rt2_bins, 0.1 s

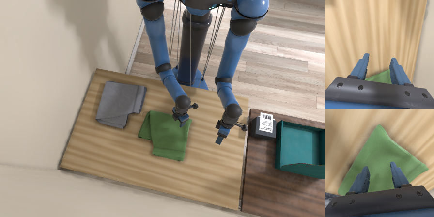R 481 23 88, 17 0 -98, 69 72 12, 52. L 544 263 156, 40 0 -92, 88 -26 39, 52. Base. Camera 823 24 1280, -32 -9 -94, -23 97 -2

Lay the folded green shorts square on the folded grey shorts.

0 124 131 127 130 128 114 106 127 129 129 128 127 127 124 128 128 128
